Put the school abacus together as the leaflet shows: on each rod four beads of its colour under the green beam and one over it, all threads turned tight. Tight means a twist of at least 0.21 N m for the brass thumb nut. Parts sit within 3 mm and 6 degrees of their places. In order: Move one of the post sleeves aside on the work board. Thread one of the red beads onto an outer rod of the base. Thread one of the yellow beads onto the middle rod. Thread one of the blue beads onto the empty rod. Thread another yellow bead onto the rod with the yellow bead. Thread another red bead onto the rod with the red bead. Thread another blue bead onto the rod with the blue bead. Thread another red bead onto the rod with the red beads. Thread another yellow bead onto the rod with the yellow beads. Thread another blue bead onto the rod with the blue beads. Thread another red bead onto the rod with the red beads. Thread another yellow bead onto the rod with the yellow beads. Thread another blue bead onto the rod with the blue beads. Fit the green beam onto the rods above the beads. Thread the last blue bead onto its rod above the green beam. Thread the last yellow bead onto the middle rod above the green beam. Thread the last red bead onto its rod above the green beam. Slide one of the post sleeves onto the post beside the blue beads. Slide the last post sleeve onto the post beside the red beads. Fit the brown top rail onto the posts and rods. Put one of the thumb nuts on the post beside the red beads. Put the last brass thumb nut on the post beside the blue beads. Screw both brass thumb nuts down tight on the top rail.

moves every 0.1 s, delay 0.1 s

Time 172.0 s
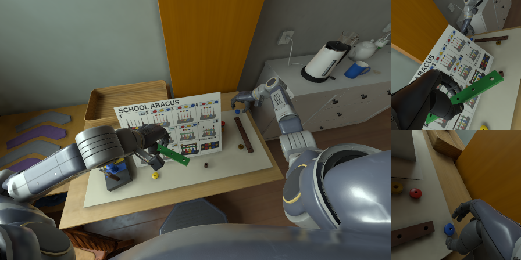C557 R569660390500600500418500557045t515516624i524577625m506578625r490540566l479539559e589605302 L472614306500600500455500411021t514473625i523438625m506437625r490458556l478459551e393594264 E489557

L448487499500512500500
L448491500500513500500
L448495502500513501500
L448499503500514501500
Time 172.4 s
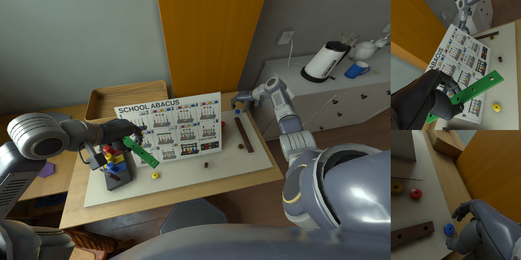C557 R569660390500600500418500557045t515516624i524577625m506578625r490540566l479539559e589605302 L450610306500600501440501420021t514473625i523438625m506437625r490458556l478459551e384590237 E489557

L448503503499516500500t503478494r499499499
L448506504500517500500
L449508506500517500500e498496497
L453509506500517501500e496492505
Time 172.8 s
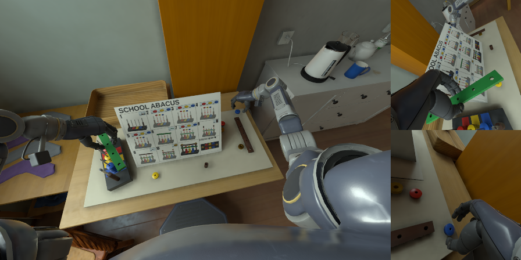C557 R569660390500600500417500557045t515516624i524577625m506578625r490540566l479539559e589605302 L430611308501600500425501434021t514473625i523438625m506437625r490457556l478459551e385590226 E489557

L458510505500517501500e496493510
R500500499 L470516503500512501500e498498507
L482520501
L493513499
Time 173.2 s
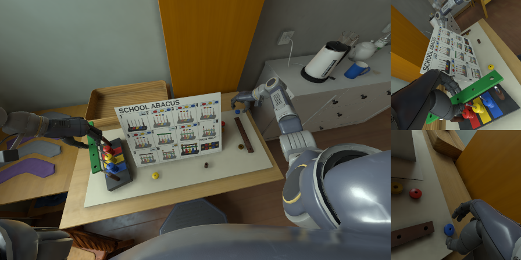C557 R569660390500600500418500557045t515516624i524577625m506578625r490540566l479539559e589605302 L411618310501600500412500453021t514473625i523438625m506437625r490457556l478459551e384588228 E489557

L498503499
hold
hold
hold
hold
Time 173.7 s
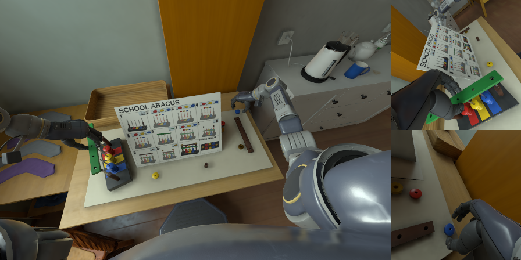C557 R569660390500600500418500557045t515516624i524577625m506578625r490540566l479539559e589605302 L410620311500600500412500453021t514473625i523438625m506437625r490457556l478459551e384589228 E489557

R500499500 L502499499
R501499500
R501500500
hold
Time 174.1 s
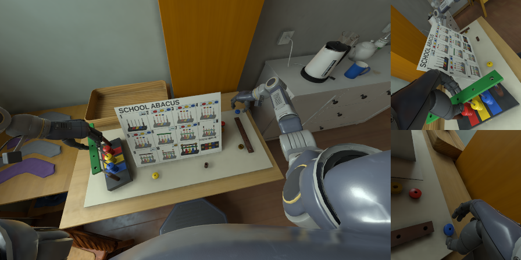C557 R569660391500600500417500556045t515516624i524577625m506578625r490540566l479539559e589605302 L410620311500600500412500453021t514473625i523438625m506437625r490457556l478459551e384590228 E489557

hold
hold
L502501500
L503502500500499500500
L503503499
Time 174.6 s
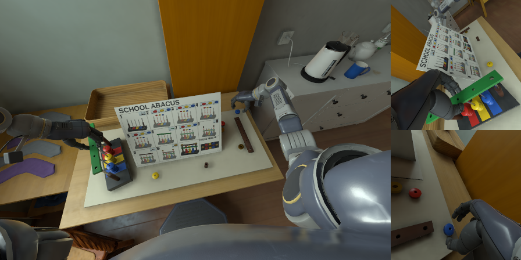C557 R569660391500600500417500557045t515516624i524577625m506578625r490540566l479539559e589605302 L410620311500600500412500453021t514473625i523438625m506437625r490457556l478459551e384590228 E489557

L501503499
L500504499
R500499499 L500504499
L500502498
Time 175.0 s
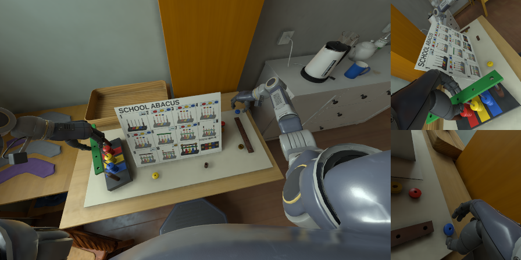C557 R569660391500600500417500557045t515516624i524577625m506578625r490540566l479539559e589605302 L411622311500600500412500452021t514473625i523438625m506437625r490457556l478459551e385591228 E489557

L500500497
L501500498
L502500500
L501499501
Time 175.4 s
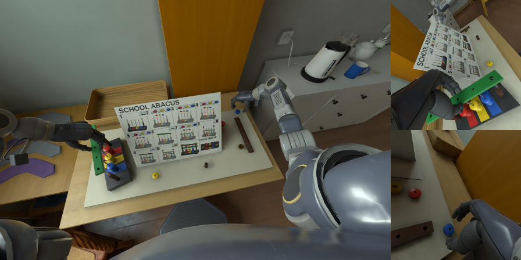C557 R569660391500600500417500557045t515516624i524577625m506578625r490540566l479539559e589605302 L411623311500600500412500452021t514473625i523438625m506437625r490457556l478459551e385591227 E489557

L499499501
hold
L501500498
L501502498
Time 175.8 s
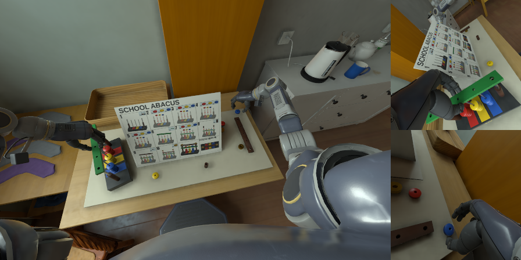C557 R569660391500600500417500557045t515516624i524577625m506578625r490540566l479539559e589605303 L411623311500600500412500452021t514473625i523438625m506437625r490457556l478459551e385591228 E489557

L500504498
hold
hold
hold
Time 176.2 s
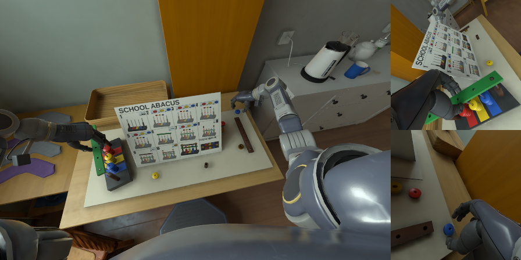C557 R569660391500600500417500557045t515516624i524577625m506578625r490540566l479539559e589605303 L411624311500600500412500452021t514473625i523438625m506437625r490457556l478459551e386592227 E489557

hold
L501500499
L501500498
hold
L502499500
L502499502
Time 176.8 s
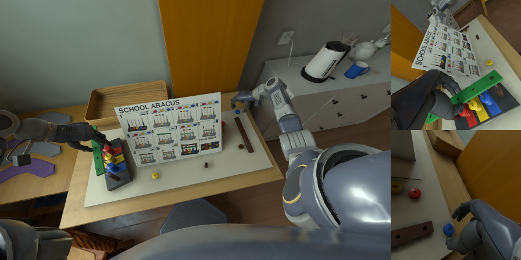C557 R569660391500600500417500557045t515516624i524577625m506578625r490540566l479539559e589605302 L411624311500600500412500452021t514473625i523438625m506437625r490457556l478459551e386592227 E489557

L500499500
L498499498t503477493i499510497
L501499498
L504499499
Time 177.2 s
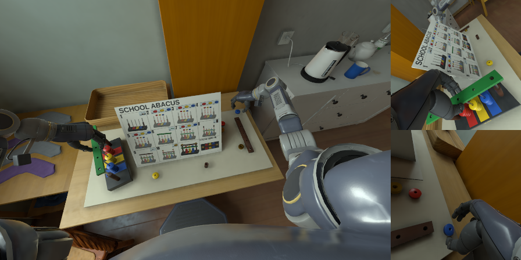C557 R569660391500600500417500557045t515516624i524577625m506578625r490540566l479539559e589605303 L410624311500600500412500452021t515473625i523438625m506438625r490457556l478459551e386592228 E489557

L501500500
L499500501
L500499499
L501499496
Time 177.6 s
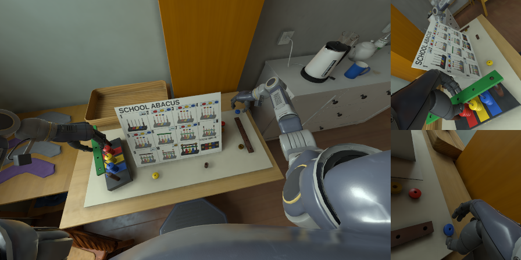C557 R569660391500600500417500557045t515516624i524577625m506578625r490540566l479539559e589605303 L411624311500600500412500452021t515473625i524438625m506438625r490457556l478459551e386592228 E489557

L502499498
L502500502
L501499501
L501499499
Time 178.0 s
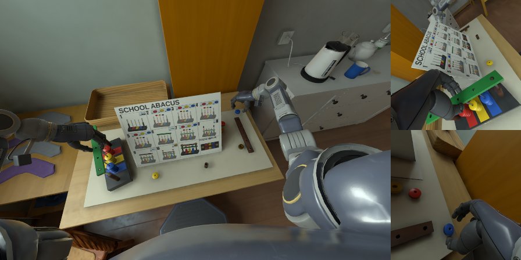C557 R569660391500600500417500557045t515516624i524577625m506578625r490540566l479539559e589605303 L411624311500600500412500452021t515474625i524438625m506438625r490457556l478459551e386592228 E489557

L501500499
hold
L500500499
hold
